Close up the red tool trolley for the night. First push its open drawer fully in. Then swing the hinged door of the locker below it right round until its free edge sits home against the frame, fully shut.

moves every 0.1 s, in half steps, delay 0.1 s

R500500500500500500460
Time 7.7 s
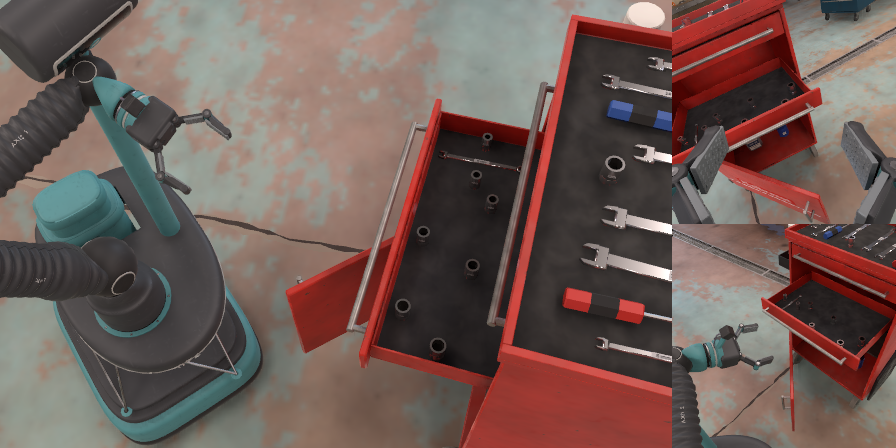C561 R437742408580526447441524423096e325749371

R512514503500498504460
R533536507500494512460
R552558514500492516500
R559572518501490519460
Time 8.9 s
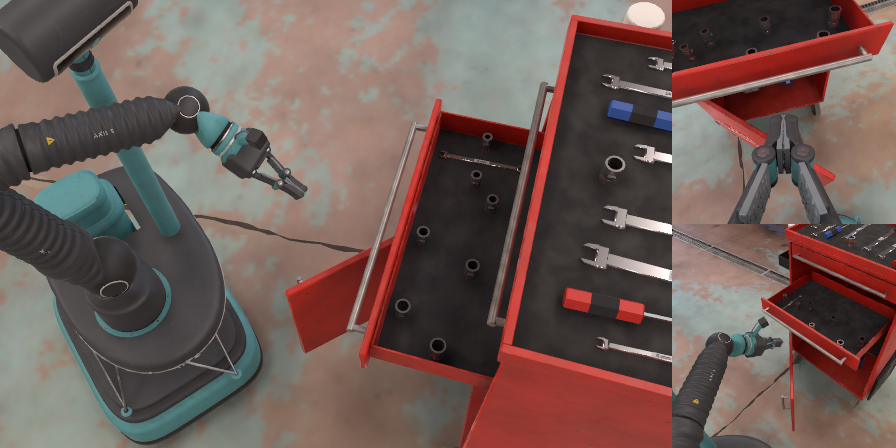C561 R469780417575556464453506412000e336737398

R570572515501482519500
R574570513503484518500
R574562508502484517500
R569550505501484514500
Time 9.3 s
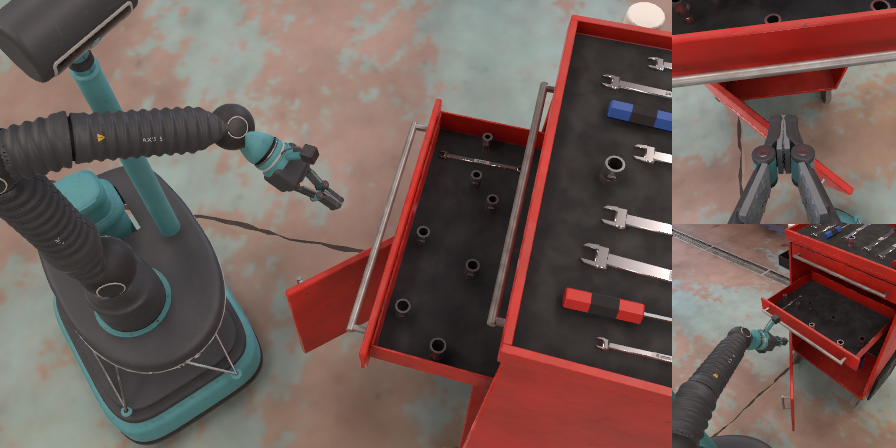C561 R482794419571565472462502407000e351734407

R546532504501490510500
R520514502
hold
hold
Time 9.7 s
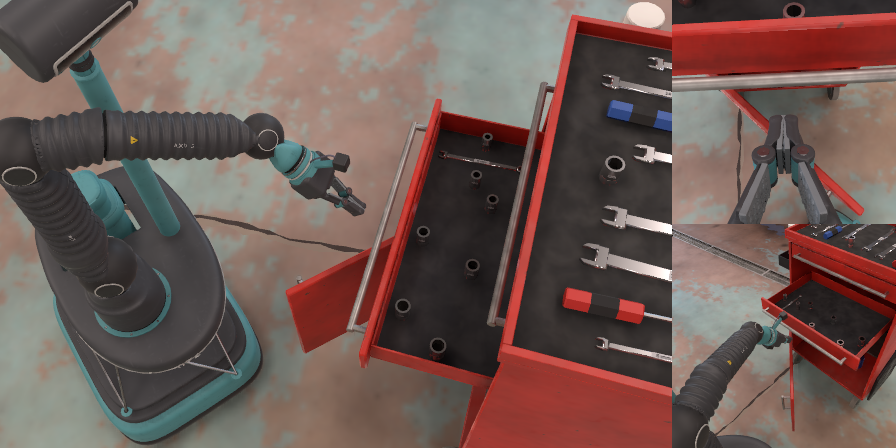C561 R492801420567571478469500405000e363733411

hold
R504500498
R524498491
R544498484
R552500482
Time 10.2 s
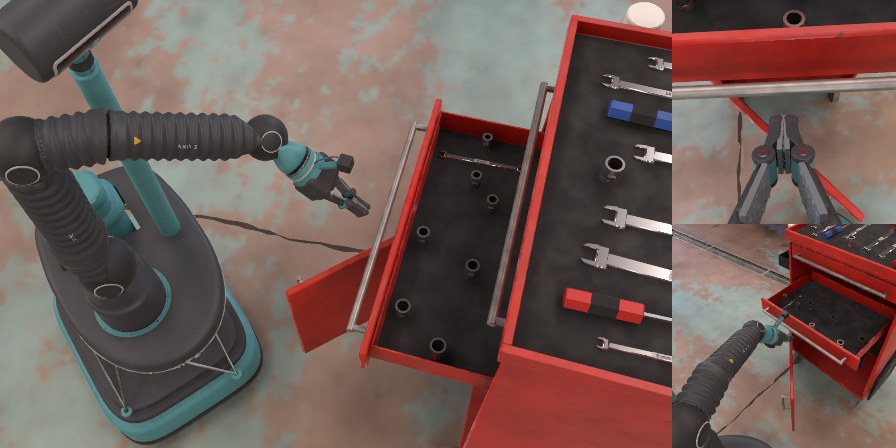C561 R496801419567571478469500405000e365733411

R552500482
R561500482
R576500477
R587502474
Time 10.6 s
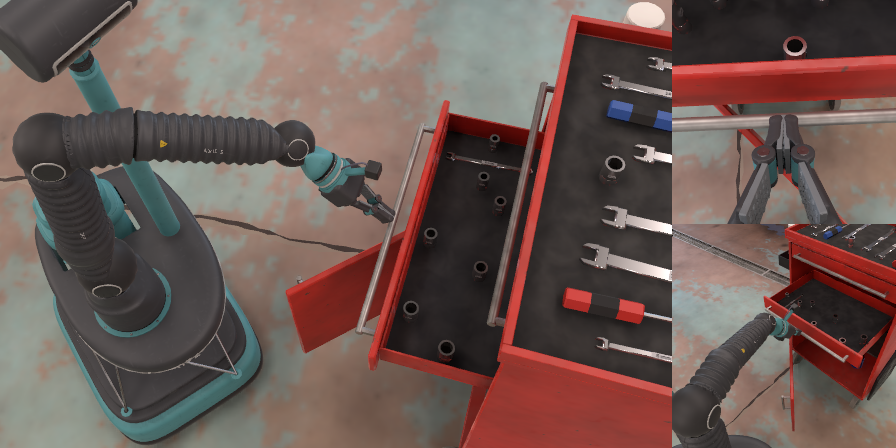C561 R508801415567571478469500405000e375734413

R592502473
R595502472
R595502472
R591502472
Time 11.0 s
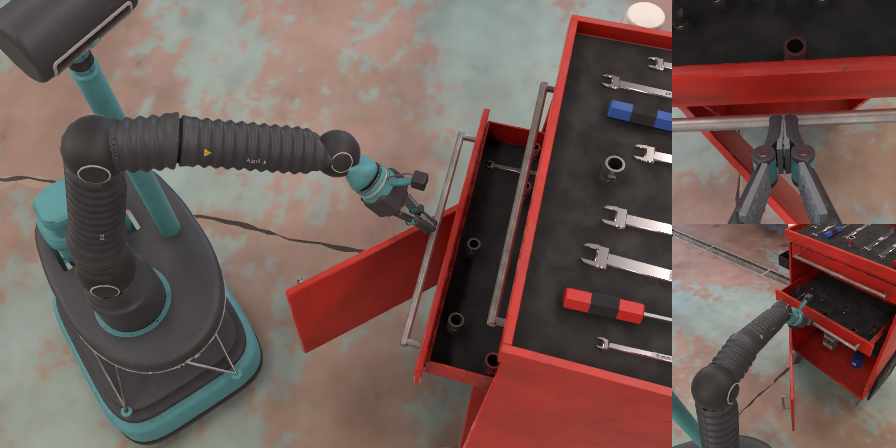C561 R527801409567571478469500405000e392737413

R585502473
R571502477
R557502482
R542502487
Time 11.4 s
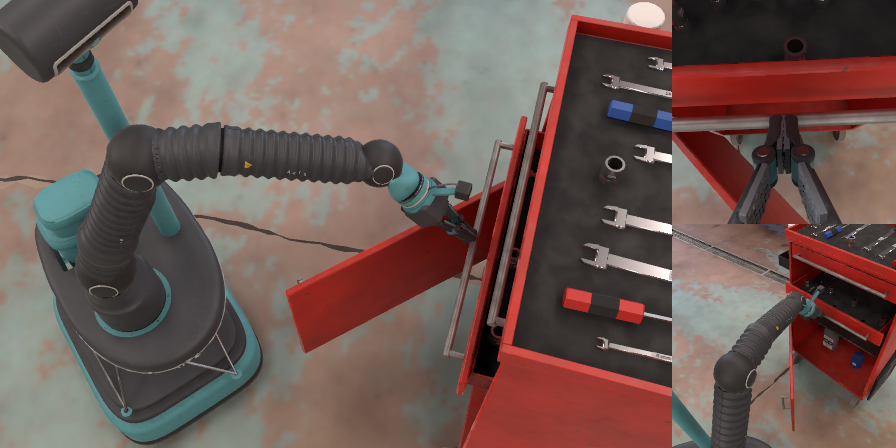C561 R543801403567571478469500405000e408743413

R534502490
R519502495
hold
hold
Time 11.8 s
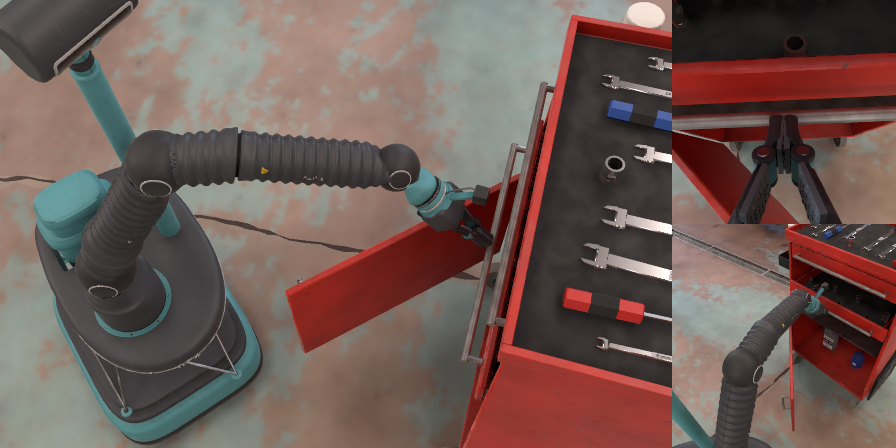C561 R549801402567571478469500405000e414746412

R500500500
hold
R505500499
R509500496
R509500496
hold
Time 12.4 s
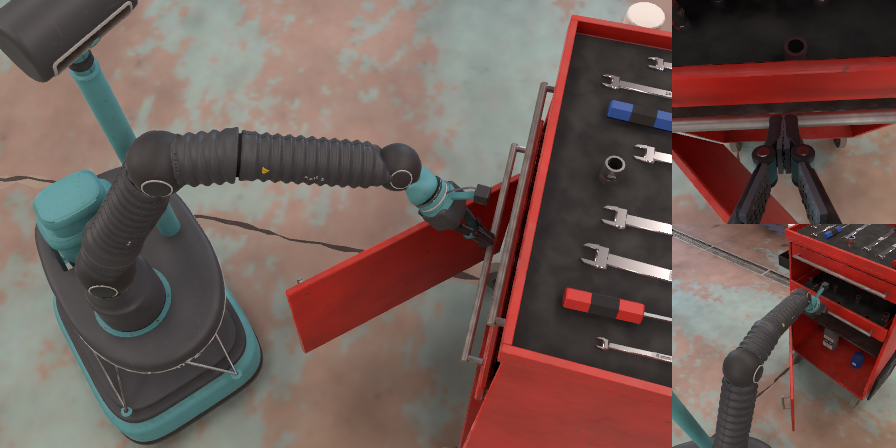C561 R550800402567571478469500405000e415747412

R506504497500500500500
hold
hold
R473508507502502504500
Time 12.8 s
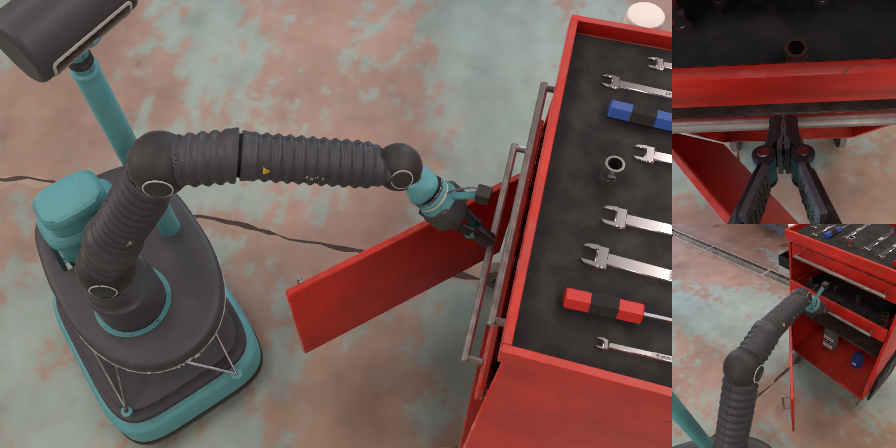C561 R550800401567571478469500405000e415747412

R436512518503504506500
R409514528505506507500
R400522532506508510500
R396530535506508513500
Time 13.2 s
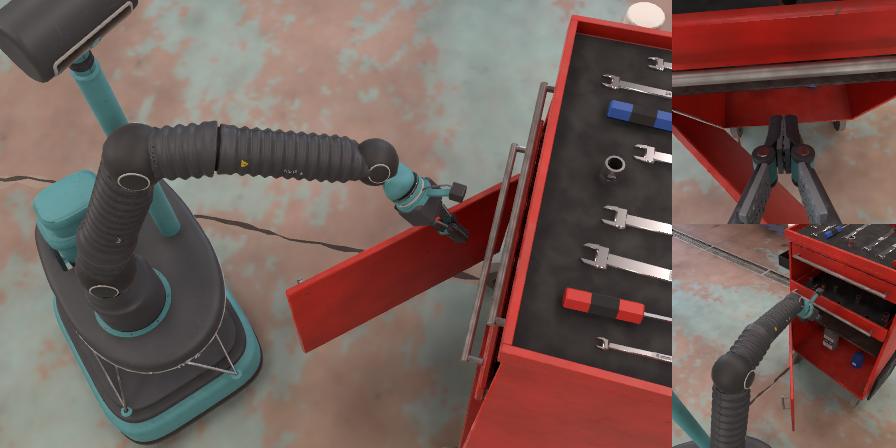C561 R536803406563574478466501406000e407742413

R397536533506508513500
R400542532506508513500
R403546531506508513500
R405550532506508513500
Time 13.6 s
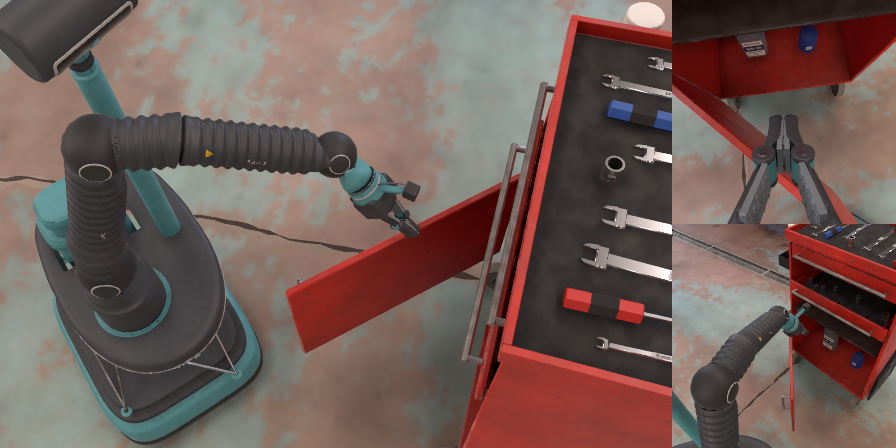C561 R515811413556580478461502408000e392737414

R405554532505508515500
R407558532505508515500
R411562529506508513500
R415568527505510512500
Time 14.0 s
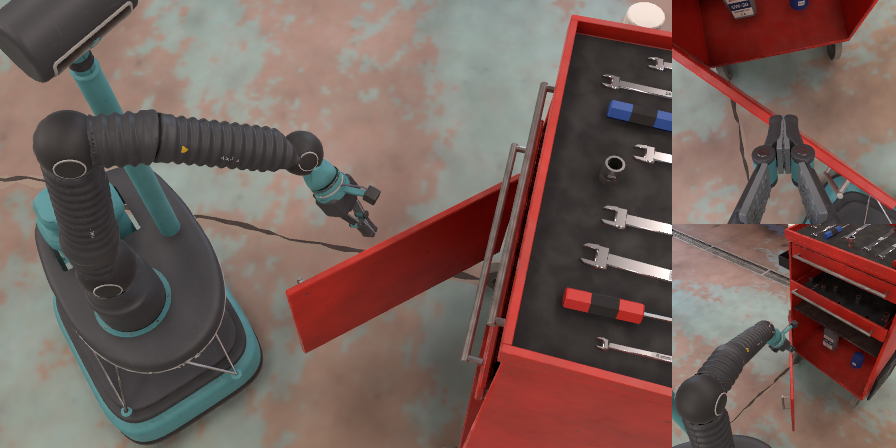C561 R495823420547585478455502411000e382735414

R418572526504510514500
R424578523504508514500
R433584519506508513500
R452586511506508510500
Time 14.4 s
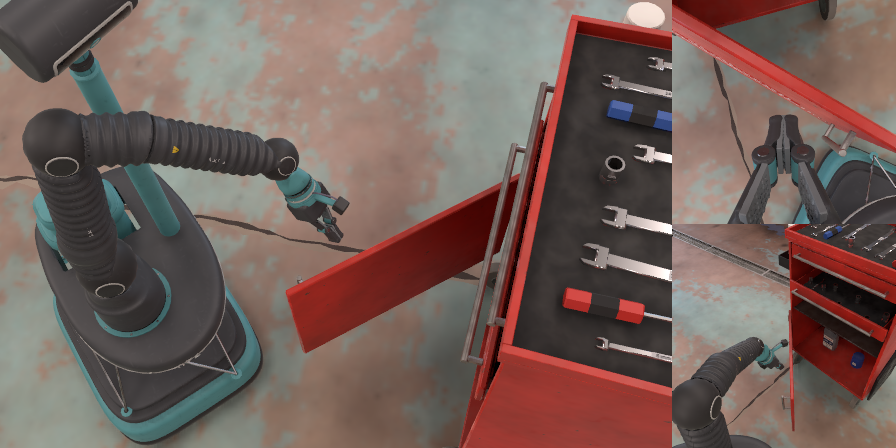C561 R478839425539590478449500414000e378734415

R470576503504506509500
R487548502
R496516500501502503500
hold
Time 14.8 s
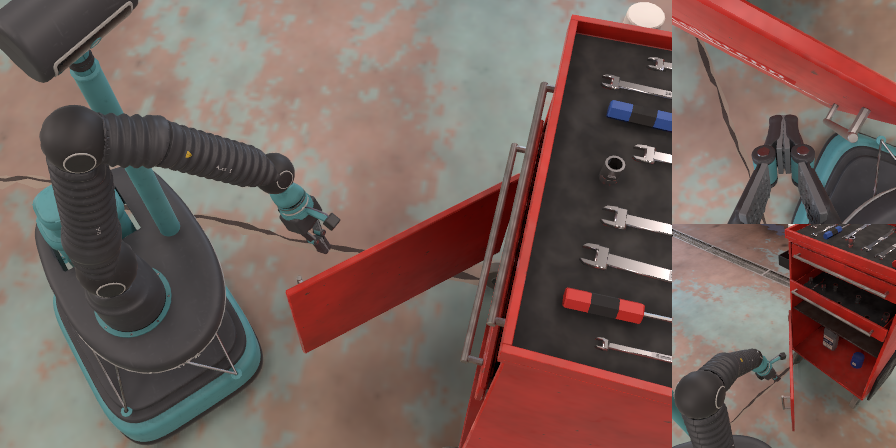C561 R473852426533592479446500416000e384735417

hold
R515512474
R530522445
R535518432499500497500
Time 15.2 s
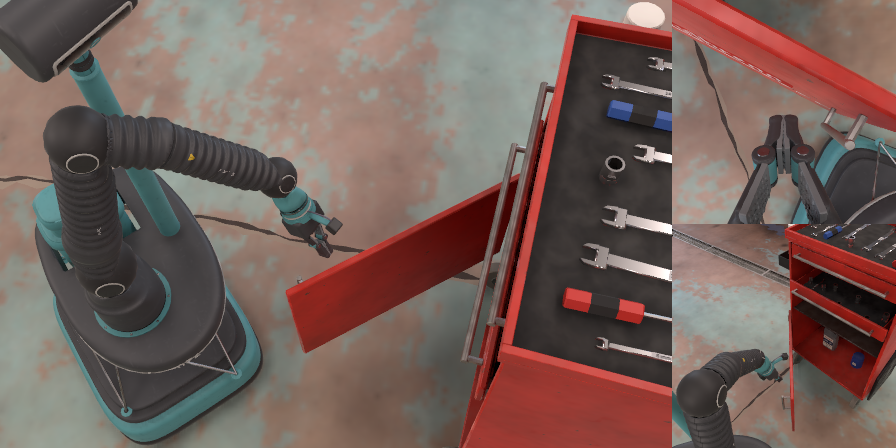C561 R475854422533592478446500416000e385735417

R536504431495502493500
R544500421493502489500
R555500409489502487500
R564500406488504484500
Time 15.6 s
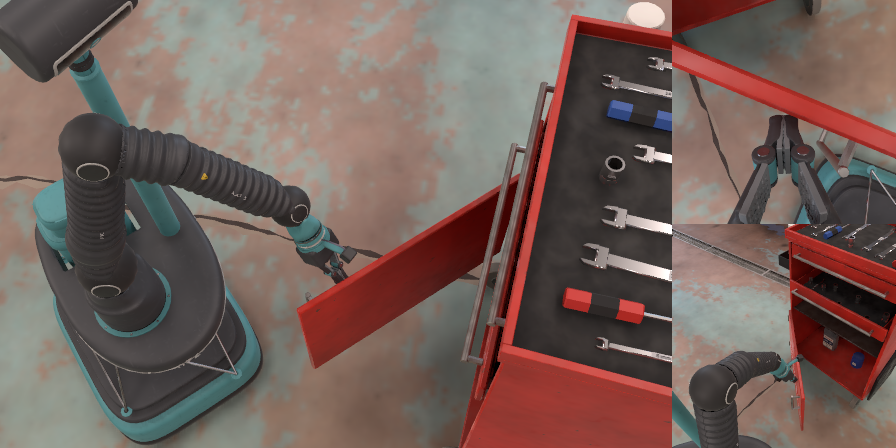C561 R483856406537589475445500416000e391737414

R570498409488504484500
R574498413488504484500
R580498419487504483500
R584498424487504483500
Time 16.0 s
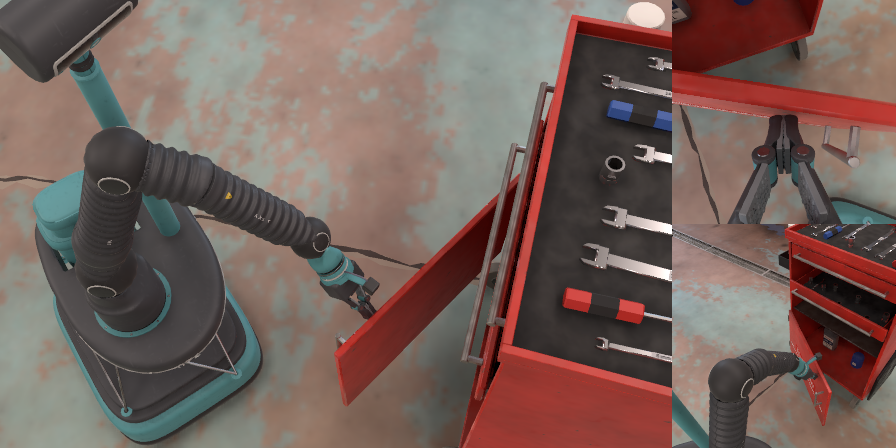C561 R498856387546583467443499418000e401740410

R588498429488504484500
R590498432489502482500
R591498440489502482500
R585498450488502484500
